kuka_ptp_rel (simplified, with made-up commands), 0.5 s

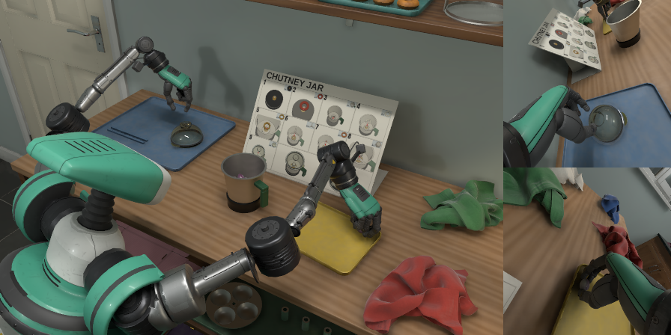R joints 138 27 -109 54 75 -104 103, 729 -316 18, 0 1 -100, 10 -99 -1, 18, tips 15 29 124, 23 63 125, 6 62 125, -10 40 62, -21 39 56. L joints 139 59 -81 64 115 -94 -40, 629 368 131, -2 0 -100, -59 80 1, 16, tips 15 -25 124, 15 -68 125, 6 -44 74, -10 -40 66, -21 -39 60. Torso joints 36. Base. Camera -91 -828 878, 53 62 -58, 76 -65 0

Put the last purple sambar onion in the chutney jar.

R: PTP_REL {A1 4.24, A2 -1.48, A3 1.39, A4 -0.07, A5 0.84, A6 -3.65, A7 -3.13}
R: GRIP(3.3)
R: SET_ring({ring_x 0.1, ring_y 0.9, ring_z -1.2})
R: SET_little({little_x -0.5, little_y 0.6, little_z -1.5})
L: PTP_REL {A1 -0.21, A2 0.26, A3 -0.03, A4 0.32, A5 0.06, A6 0.17, A7 0.00}
L: GRIP(15.7)
SET_torso({t1 1.1})
